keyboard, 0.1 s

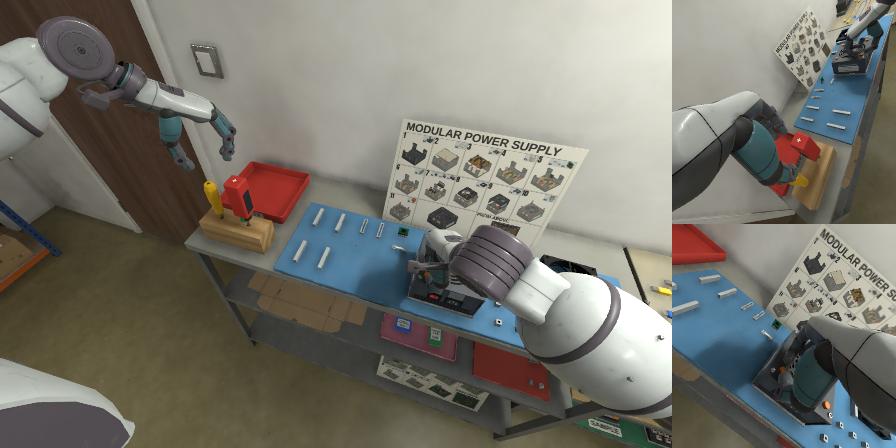R 211 564 350, -1 100 0, 16 0 99, 7, tips 24 39 133, 26 78 135, 9 55 93. L -279 373 526, 0 100 0, -85 0 -52, 58, tips 22 -18 153, 30 -97 154, 6 -97 154. Base. Head 14 48. Camera 1518, 0 75 67, 100 0 0

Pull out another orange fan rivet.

R> r3 w1 x1 thumb 0 -1 0
